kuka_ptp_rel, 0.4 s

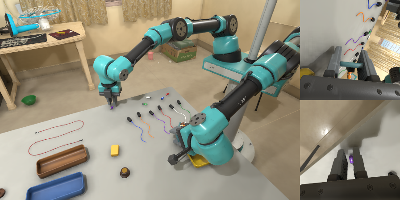R joints 0 76 34 -22 73 145, 850 -283 29, -3 -2 -100, -67 74 0, 15. L joints 0 76 36 39 80 -17, 800 81 40, -14 -84 -52, -4 -52 85, 33. Camera 1196 366 573, -54 -59 -60, -73 68 -1

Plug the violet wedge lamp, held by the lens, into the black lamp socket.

R: PTP_REL {A1 0.18, A2 1.94, A3 -2.90, A4 0.16, A5 0.89, A6 1.49}
R: GRIP(6.7)
L: PTP_REL {A1 0.00, A2 0.04, A3 -0.07, A4 -0.01, A5 0.03, A6 0.03}
L: GRIP(0.4)
